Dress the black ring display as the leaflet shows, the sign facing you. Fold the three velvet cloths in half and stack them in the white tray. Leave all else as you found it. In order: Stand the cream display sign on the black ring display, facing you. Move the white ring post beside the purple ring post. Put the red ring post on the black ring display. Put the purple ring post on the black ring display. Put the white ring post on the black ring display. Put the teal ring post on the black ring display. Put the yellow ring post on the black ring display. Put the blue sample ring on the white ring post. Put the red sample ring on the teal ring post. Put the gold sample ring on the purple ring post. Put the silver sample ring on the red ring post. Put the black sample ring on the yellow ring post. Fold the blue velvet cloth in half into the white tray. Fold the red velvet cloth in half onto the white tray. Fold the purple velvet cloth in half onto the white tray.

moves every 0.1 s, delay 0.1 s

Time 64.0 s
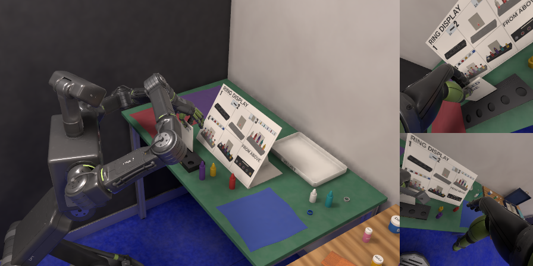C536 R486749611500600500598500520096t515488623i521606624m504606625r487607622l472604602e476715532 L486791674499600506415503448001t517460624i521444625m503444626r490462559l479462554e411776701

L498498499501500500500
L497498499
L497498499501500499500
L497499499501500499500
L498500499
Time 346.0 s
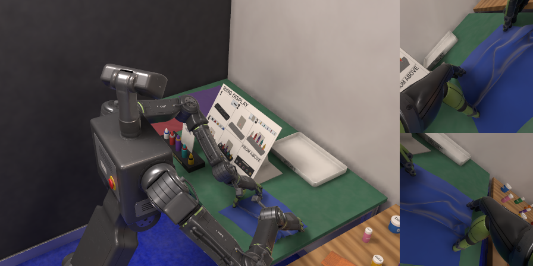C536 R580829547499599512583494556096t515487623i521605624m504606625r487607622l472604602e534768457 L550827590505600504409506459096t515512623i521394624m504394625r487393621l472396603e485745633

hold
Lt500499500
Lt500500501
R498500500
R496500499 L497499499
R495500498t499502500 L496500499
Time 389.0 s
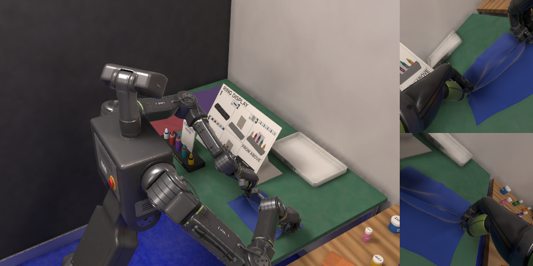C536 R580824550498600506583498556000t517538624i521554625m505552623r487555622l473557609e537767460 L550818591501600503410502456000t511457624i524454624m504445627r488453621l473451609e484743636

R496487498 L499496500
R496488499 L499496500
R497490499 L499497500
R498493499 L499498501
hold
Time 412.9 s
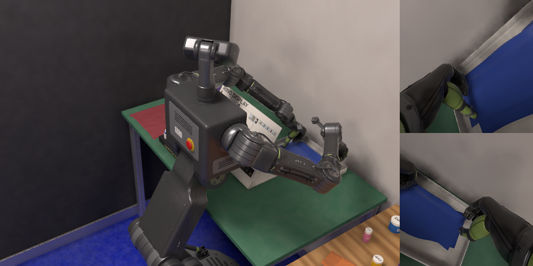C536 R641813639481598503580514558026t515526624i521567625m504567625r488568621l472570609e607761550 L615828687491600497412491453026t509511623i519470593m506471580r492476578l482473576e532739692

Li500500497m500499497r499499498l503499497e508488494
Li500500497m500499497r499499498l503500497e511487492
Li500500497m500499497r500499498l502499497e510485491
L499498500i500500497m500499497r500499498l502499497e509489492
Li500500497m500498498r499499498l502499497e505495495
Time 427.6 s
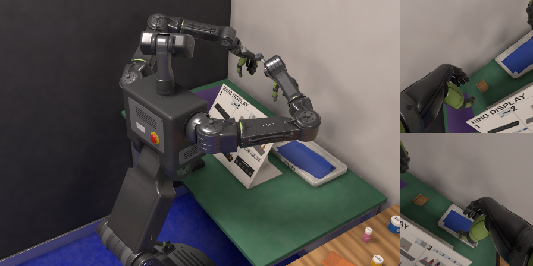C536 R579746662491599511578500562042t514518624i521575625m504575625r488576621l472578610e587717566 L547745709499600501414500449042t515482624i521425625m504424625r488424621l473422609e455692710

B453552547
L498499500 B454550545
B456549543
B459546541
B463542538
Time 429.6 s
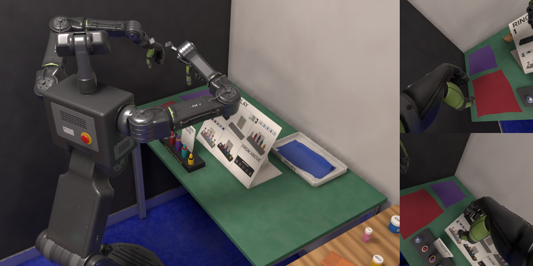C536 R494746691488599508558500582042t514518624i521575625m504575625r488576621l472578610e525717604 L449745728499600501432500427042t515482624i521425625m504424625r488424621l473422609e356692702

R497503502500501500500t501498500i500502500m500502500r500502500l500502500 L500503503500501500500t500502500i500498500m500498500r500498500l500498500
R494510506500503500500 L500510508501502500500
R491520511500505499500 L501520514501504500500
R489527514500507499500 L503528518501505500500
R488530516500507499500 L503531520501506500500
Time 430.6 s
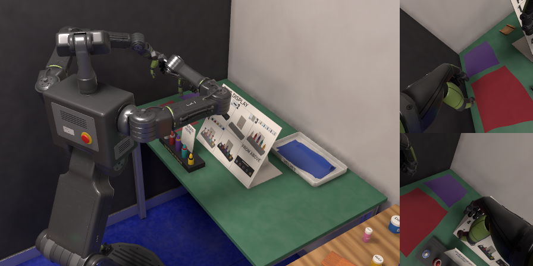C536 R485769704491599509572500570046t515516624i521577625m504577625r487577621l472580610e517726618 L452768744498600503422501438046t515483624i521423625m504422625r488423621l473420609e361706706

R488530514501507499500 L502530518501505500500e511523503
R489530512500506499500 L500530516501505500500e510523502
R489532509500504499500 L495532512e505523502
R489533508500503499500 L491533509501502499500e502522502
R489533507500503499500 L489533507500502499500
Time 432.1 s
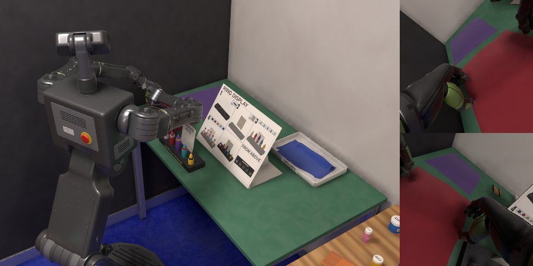C536 R471819718497600508583498556046t515516624i521577625m504577625r487577621l472580610e491751636 L442818762500600505414502449046t515483624i521423625m504422625r488423621l473420609e365741706

R499513499 L499512500
R500511499 L498510500
R500507499 L499506499
R500502499
hold
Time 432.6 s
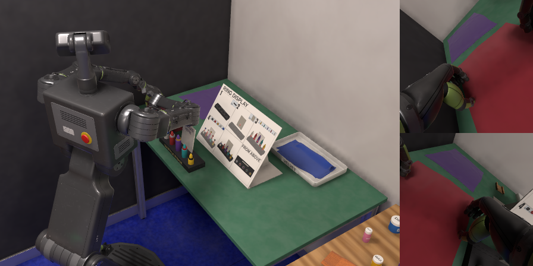C536 R470826718497600508583498556046t515516624i521577625m504577625r487577621l472580610e488754636 L441824762500600505414502449046t515483624i521423625m504422625r488423621l473420609e367745704

L500498498
hold
R501499499
hold
L501499498
L501499497
hold
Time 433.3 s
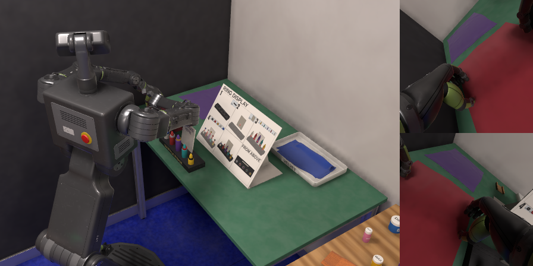C536 R470826718497600508583498556046t515516624i521577625m504577625r487577621l472580610e488754636 L441824763500600505414502449046t515483624i521423625m504422625r488423621l473420609e368745704

hold
R500500498 L500499498
R500501498 L500500498
R500502499 L500502498
R500503499 L500503498
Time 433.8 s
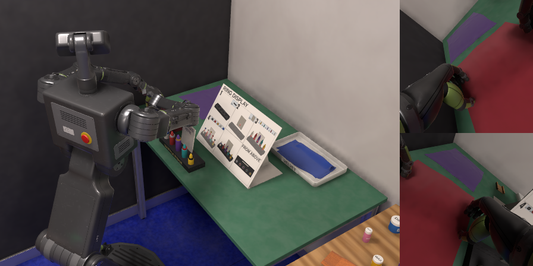C536 R470826718497600508583498556046t515516624i521577625m504577625r487577621l472580610e488754636 L441825762500600505414502449046t515483624i521423625m504422625r488423621l473420609e368746704

R500504498 L500503497
R500504498 L500503497
R500503499 L500502498
R500501499 L500501498
hold
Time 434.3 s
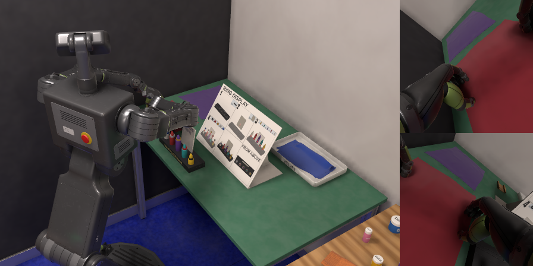C536 R470829718497600508583498556046t515516624i521577625m504577625r487577621l472580610e487756636 L441827762500600505414502449046t515484624i521423625m504422625r488423621l473420609e369748703

hold
hold
R501500499
R501501499
R501501498
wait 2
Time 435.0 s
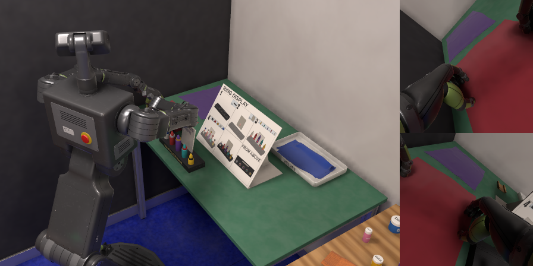C536 R470829718497600509583498556046t516516624i521577625m504577625r487577621l472580610e487756636 L441827762500600505414502449046t515484624i521423625m504422625r488423621l473420609e369748703

Rt499500500m500501500 Li500504500m500504500r500504500l500505500
Lt500497500i500504501m500505501r499505501l499509500
Lt501488501i500504501r499505501l499509500
Li500506500m500505501r500506500l499507500
Rt499500501m500501501 Lt501491500i500507499m500506500r500507500l500506500
Rm500501501 L500501498t501492499i500507499m500506499r501507499
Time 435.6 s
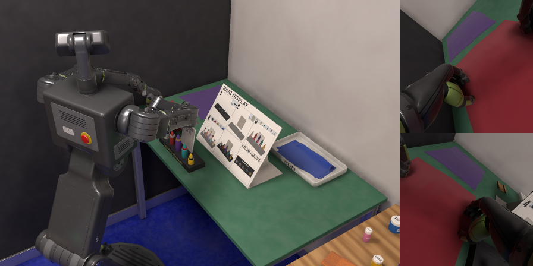C536 R470829718497600509583498556046t515516624i521577625m504577625r487577621l472580610e487756636 L441827762500600505414502449035t516478626i521428626m504429626r487430622l472431609e369748703

Lt501492499i500506499m500506499l501502500
Lt501492500i500505500
Lt501491500m500503500r500501500
hold
Rt498499499 Lt501491499
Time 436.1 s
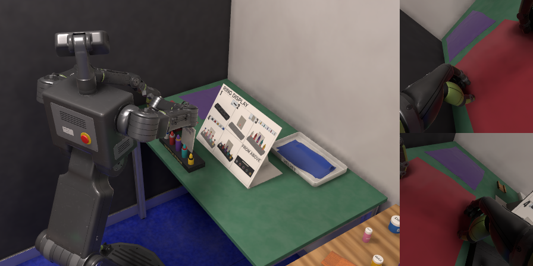C536 R470829718497600509583498556045t516517625i521577625m504577625r487577621l472580610e487756636 L441827762499600505414502449025t516476626i521436626m504436625r488436621l473434609e369748703

hold
Rt500511500i500494500m500494500r500494500l500495500
Rt501513500i501496501m499495501r499495501l499491500
Ri501496501m499495501r499495501l499491500
Ri500495500m500494500r500494500l500491500
Ri500493500m500493500r501493500
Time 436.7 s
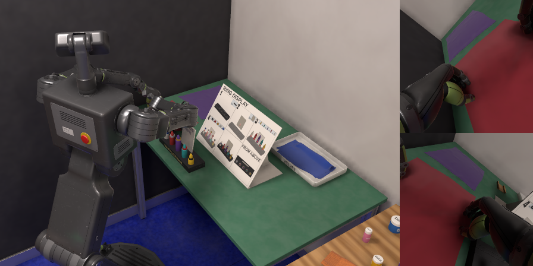C536 R471829718497600509583497556031t516528624i522572626m504575626r487572622l471570610e487756636 L441827762499600504414501449025t516476627i521436626m504437625r488436621l473434609e369748703

Ri500493499r501493499
Rt500501500i500495499m500493499
Rm500492499
hold
Rm500493499
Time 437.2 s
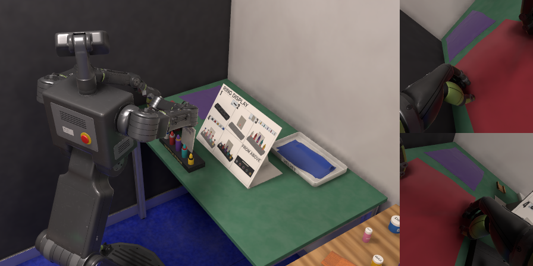C536 R471829718498600509583497556023t516530624i521564625m504571627r488564621l472566610e487756636 L441827762499600504414501449025t516477627i521436626m504437625r488436621l473434609e369748703

hold
Rm500494499
hold
Lt499497498i500496500m500496500r500496500l500496500
Lt499507497i500486500m500486500r500486500l500487500
L501500498t499508497i500487500
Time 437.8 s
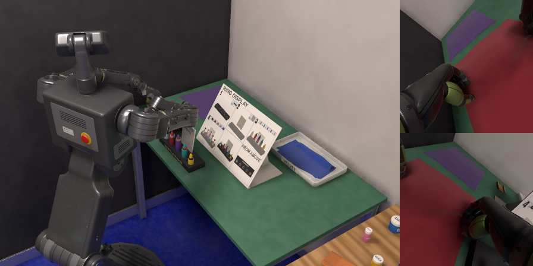C536 R471829718498600509583497556021t516530624i521564625m504567626r488564621l472566610e487756636 L441827762499600504414501449028t515477626i521434626m504434625r488434621l473431609e369748703

L500498498t499508497l500492500
L500496499500500500500t500505499i500493500l500497500
Lt500501501i500495500
L501496498t500499502i500498500
Li500501500
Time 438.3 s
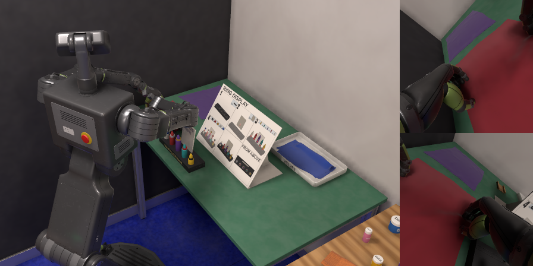C536 R471829718498600509583497556020t516530624i521564625m504566626r488564621l472566610e487756636 L441827762499600504414501449049t515486624i521421625m504423625r488422621l473420609e369748703

L500499498
R498501498
L500500498
L500499498
hold
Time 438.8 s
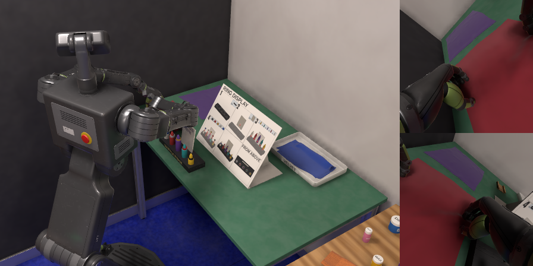C536 R471829718498600509583497556021t516530624i521564625m504567626r488564621l472566610e487756636 L441827762499600504414502449047t515484625i521422625m504423625r488422621l473420609e369748703

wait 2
R498500498500500500500 L500499498
R498500498499500499500
R498500498
Lt501499500
hold
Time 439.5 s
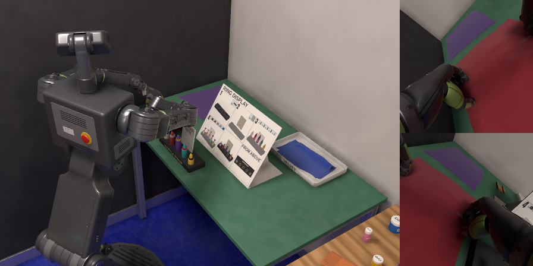C536 R471829718499600508583497556020t516530624i521564625m504565626r488564621l472566610e486756636 L441827762499600504414502449046t515483624i521422625m504423625r488422621l473420609e369748703

Lt501499499
Li500501500
Lt501494500i500506500m500506500r500506500l499507500
Lt501491501l499508500
Li500506500m500506500r500506500l500508500
Lt501492500i500506500m500505500r500505500
Lt502488498i500505500m500504500r500504500
Lt502487498
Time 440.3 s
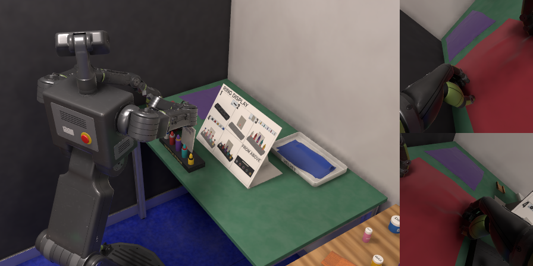C536 R470829718499600508583497556020t516530624i521564625m504565626r488564621l472566610e486756636 L441827762499600504414501449032t516478625i521430625m504431625r488430621l473430609e369748703

Lt501494499
Lt500502500
Lt499506501
hold
hold
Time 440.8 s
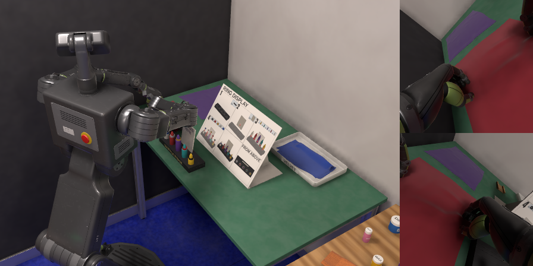C536 R471829718499600508583497556020t516530624i521564625m504565626r488564621l472566610e486756636 L441827762499600504414502449025t517472624i521433625m504433625r488432621l473430609e369748703

hold
L499496498t498512500i500490500m500491500r500491500l500491500
L499492498t498515500i500487500m500490500r500490500l500490500
L500489498
L501490498t499503500i500498500
L500494498t500499500
Lt500498500
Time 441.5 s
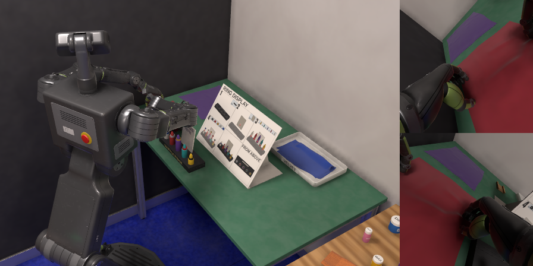C536 R471829718499600508583497556020t516530624i521564625m504565626r488564621l472566610e486756636 L441824762499600504414502449050t515486624i521421625m504423625r488422621l473420609e368746704

hold
L500498498
Rt501506500i500496500m500494500r499496501l500494500
Rt501510499m500493498
Rt501511499i500496500m500492498r500496501l500494500
Rt501508499i500495499m500492497r501494499l501496500
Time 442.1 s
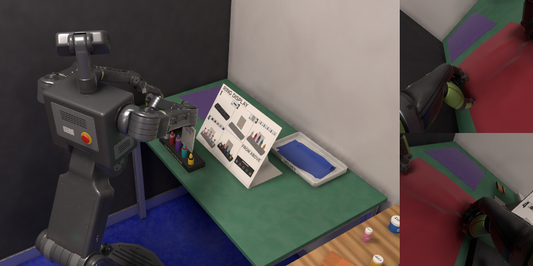C536 R471829718499600508583497556009t517537624i521561625m504560625r487560622l472561610e486756636 L441824762499600504414502449047t515484624i521422625m504423625r488422621l473420609e368746704

Ri500494499m500493498
Ri500494499m500493498
Ri499494498
Ri499493498
hold
hold
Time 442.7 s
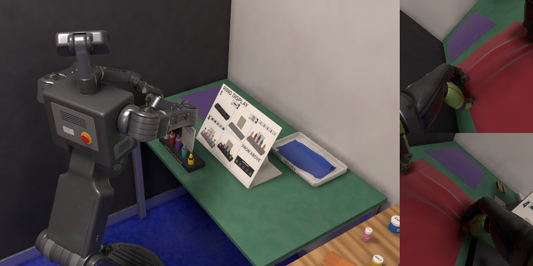C536 R470829718498600508583497556000t517539624i521555625m504552623r488555621l473557610e486756636 L441824762499600504414502449047t515484624i521422625m504423625r488422621l473420609e368746704

Rt500498500
Rt499490500
Rt499490500
Rt499489500
Rt498487501
hold
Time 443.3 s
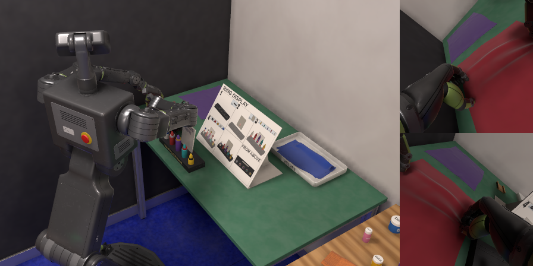C536 R471829718498600508583497556005t516530624i521550623m504550622r488555621l473557610e486756636 L441824762499600504414502449047t515484624i521422625m504423625r488422621l473420609e368746704

Rt499493500
hold
hold
hold
hold
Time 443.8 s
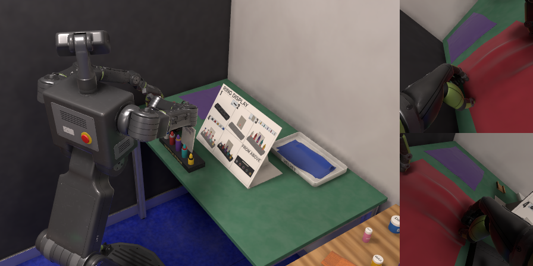C536 R471829718498600508583497556013t515522624i521550623m504550622r488555621l473557610e486756636 L441824762499600504414502449047t515484624i521422625m504423625r488422621l473420609e368746704

hold
R500500498500500499500
R500500498500500498500
hold
R500500499
hold
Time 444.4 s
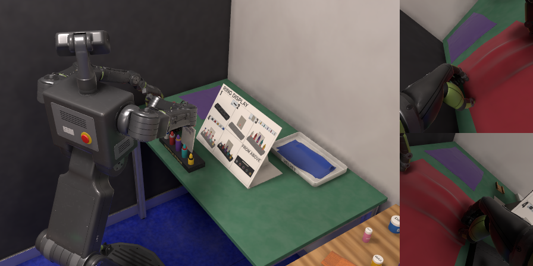C536 R470829718500600507583496556013t515522624i521550623m504550622r488555621l473557610e485756637 L441824762499600504414502449047t515484624i521422625m504423625r488422621l473420609e368746704

hold
Rt501510501
Rt500507501
Rt500509501 L500498498
Rt502513499
Rt502514498
Rt503516498
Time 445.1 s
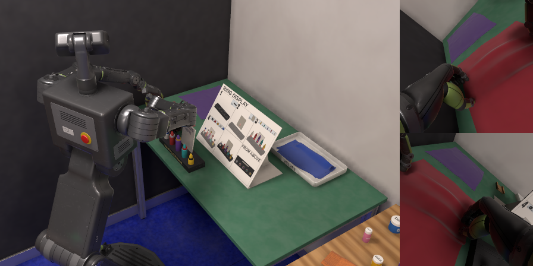C536 R470829718500600507583496556009t514526626i521550623m504550622r488555621l473557610e485756637 L441824762499600504414502449047t515484624i521422625m504423625r488422621l473420609e368746704

Rt502513498
hold
hold
hold
Rt501501499i500506502m500507503r500505500l500504500
hold
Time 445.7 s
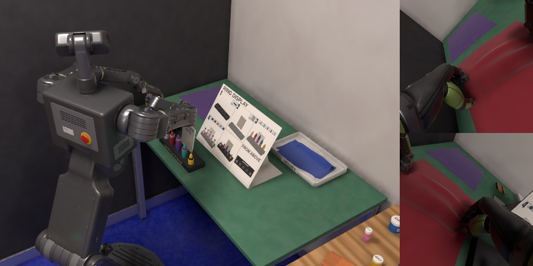C536 R470829718500600507583496556000t516535626i521551623m504550622r488555621l473557610e485756637 L441824762499600504414502449047t515484624i521422625m504423625r488422621l473420609e368746704

Ri500506501m500507502
Ri500504501m500504501l500502500
hold
hold
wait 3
R502496499500500500500
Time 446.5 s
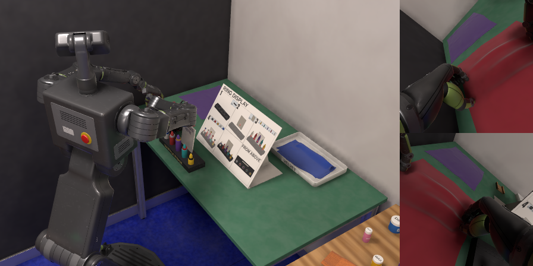C536 R470829718500600507583496556010t516534625i521559626m504559625r488560621l472562610e485756637 L441824762499600504414502449047t515484624i521422625m504423625r488422621l473420609e368746704

R502492499499500500500
R501490499499500501500
R500490498499500501500
R500492498
hold
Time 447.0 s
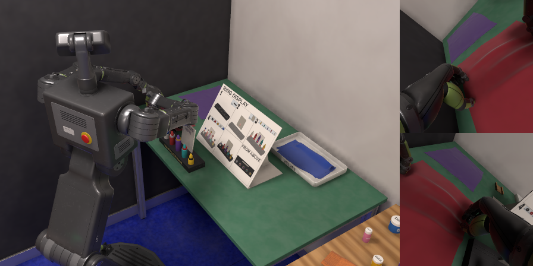C536 R471826718499600506583498556008t517536625i521559626m504559625r488560621l472562610e487754637 L441824762499600504414502449047t515484624i521422625m504423625r488422621l473420609e368746704

hold
hold
Rt498488500i500510500m500510500r500510500l500510500
R499499498t498487500i500512500m500512500r500509500l500511500
R497499497r500509500l500508499
R496499496l500503499
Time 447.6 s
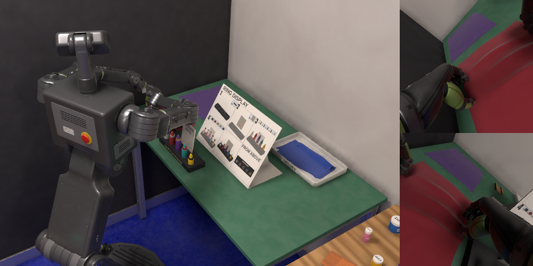C536 R470825718499600506583498556028t515526625i521569626m504569625r488568621l472571610e487753637 L441824762499600504414502449047t515484624i521422625m504423625r488422621l473420609e368745704

R496499496
R497499496l500501500
R497499496
R498499496
R499501497
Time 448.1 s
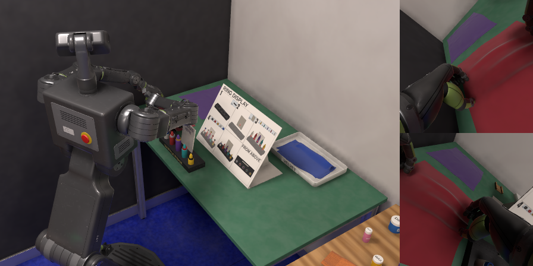C536 R468825717499600506583498556033t515523625i521571626m504571625r488571621l472573609e487754637 L441824762499600504414502449047t515484624i521422625m504423625r488422621l473420609e368745704

R499503498
R499504499
R500504499
R501504499
R501504498
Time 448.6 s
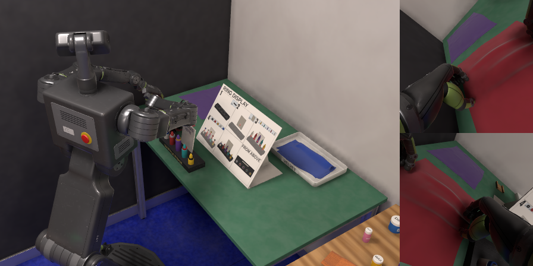C536 R468828716499600506583498556033t515523625i521571626m504571625r488571621l472573609e486755637 L441824762499600504414502449047t515484624i521422625m504423625r488422621l473420609e368745704

R500503498
R500502498
hold
hold
R500500499t501510500i501496500m499495501r498496501l499495501
Rt501511500
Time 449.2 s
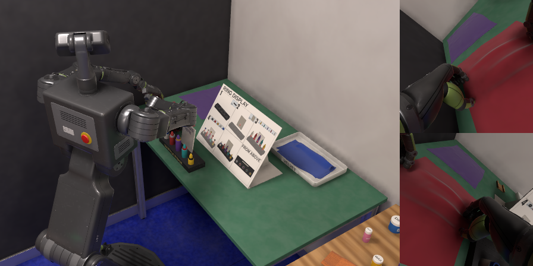C536 R468829716499600506583498556033t515523625i521571626m504571625r488571621l472573609e485756637 L441824762499600504414502449047t515484624i521422625m504423625r488422621l473420609e368746704

Rt501511500i501496501m500494500r499496501l499495501
Rt502513498i500495500m500493498r500496501l500494500
Ri500494500m500493499r500495501l500493500
Ri500493499m500493499r501495500l500493500
Ri500493499m501493499r501493499l501494499
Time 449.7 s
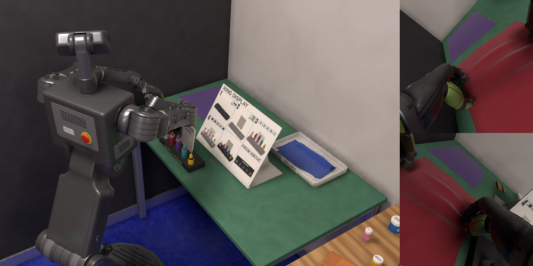C536 R468829717499600506583497556008t517541623i522563626m503565626r486564623l471563610e485755637 L441824762499600504414502449047t515484624i521422625m504423625r488422621l473420609e368746704

Rt500501500i499492498m501493498r501493498l502495499
Ri499492498m501493498r501494499
Ri499492497m500493498
Rm500493498
hold
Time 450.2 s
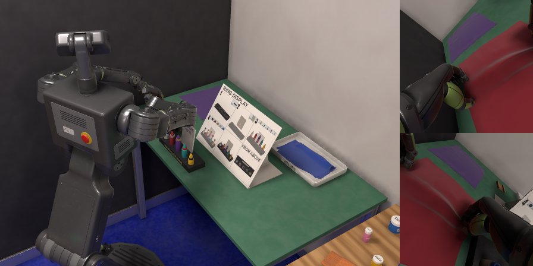C536 R468829716499600506583498556000t517541624i521556625m504555623r488555622l473557609e485756637 L441824762499600504414502449047t515484624i521422625m504423625r488422621l473420609e368746704

hold
hold
Rt501505499i500492497m500496497
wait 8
R500498498 L501498498
R501496499e499503499 L502497498
R502493499t500505498 L502497499
R502492499 L503496499
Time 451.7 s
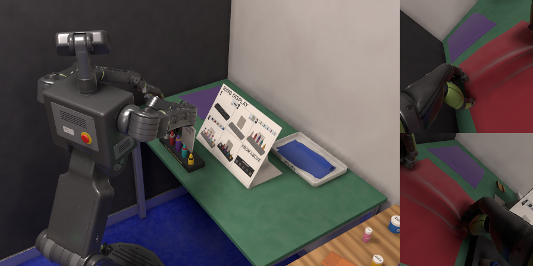C536 R468829716499600506583498556000t517540624i522554624m504550621r488555622l473557609e485756636 L442824762499600504414502449047t515484624i521422625m504423625r488422621l473420609e368746704

R502490499 L503496498
R501491499 L503496499
R501491499 L503496499
R501492499 L503497499
R501493499 L502497499500500501500
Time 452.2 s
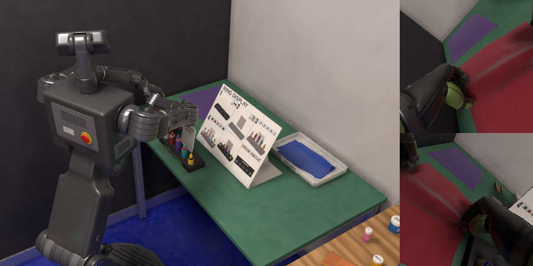C536 R468825717499600506583498556000t517539624i522554624m504550621r488555622l473557609e487754636 L443823763499600504414501449047t515484624i521422625m504423625r488422621l473420609e370746704

R501494499 L502497499
hold
hold
hold
L500500497
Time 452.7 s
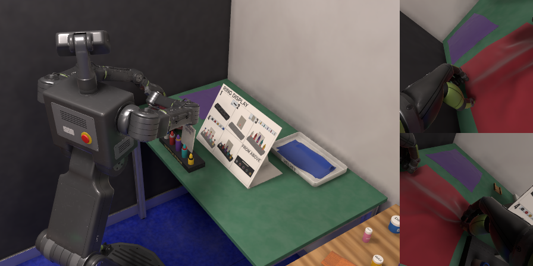C536 R469823717499600506583498556000t517539624i522554624m504550621r488555622l473557609e488753637 L444822764498600504414501449047t515484624i521422625m504423625r488422621l473420609e371746704

L499502497
L500504497500501500500
L500505497
L499506497499502500500
L499505498
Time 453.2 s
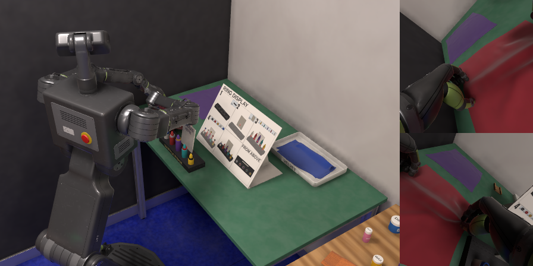C536 R469823717499600506583498556000t517539624i522554624m504550621r488555622l473557609e488753637 L444825763498600504413500450047t515484624i521422625m504423625r488422621l473420609e372747703

L500504497
L500502497
L500500498
hold
L499499498
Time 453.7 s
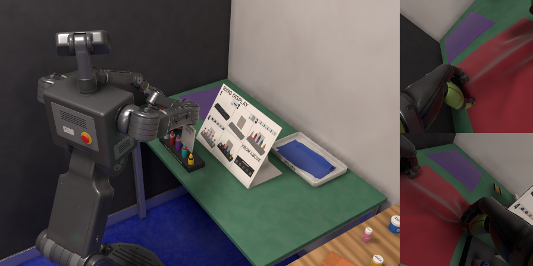C536 R469823717499600506583498556000t517539624i522554624m504550621r488555622l473557609e488753637 L444827763499600503413500451047t515484624i521423625m504423625r488422621l473420609e374750702

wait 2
Lt502487500i500505501m500505501r499506501l499509501
hold
Li500506501m500506501r500506500l500509500
L499500497i500508500m500507500r501507499
Li500509499m500507499r501507499l500503499
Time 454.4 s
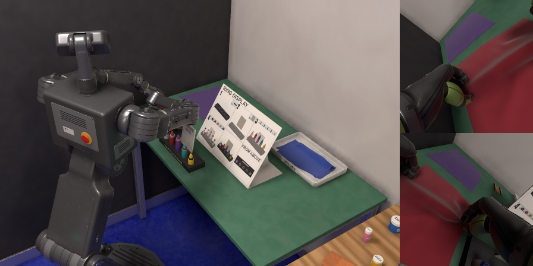C536 R469823717499600506583498556000t517539624i522554624m504550621r488555622l473557609e487753637 L444827763499600503413501451032t517472625i521424627m504427626r487428622l472429610e374750702

Li500510498m500506499r500505500l500502499
hold
hold
hold
hold
L498500497
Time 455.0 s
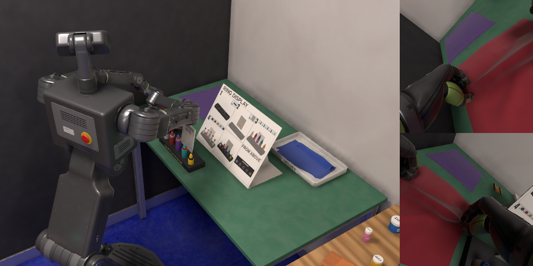C536 R469823717499600506583498556000t517539624i522554624m504550621r488555622l473557609e487753637 L444827763499600503413501451023t517471624i521432626m504435625r487435622l472432609e374750702

L497499496
L495499495
L495499495
L496499496499500500500
L497499496
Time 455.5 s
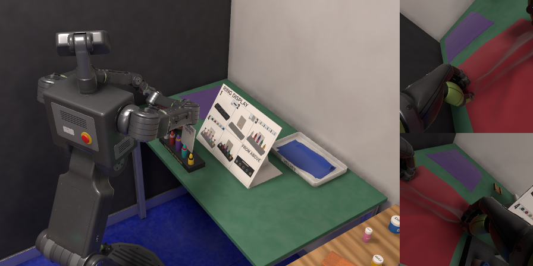C536 R469823717499600506583498556000t517539624i522554624m504550621r488555622l473557609e487753637 L442827762499600503413501451022t517471624i521433625m504436625r487435622l472432609e371749702

L498499496
hold
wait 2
Lt500493500i500504500m500505500r500504501l499504501
Lt500490500m500507499
Lt501489499m500507498r500505501l499504501
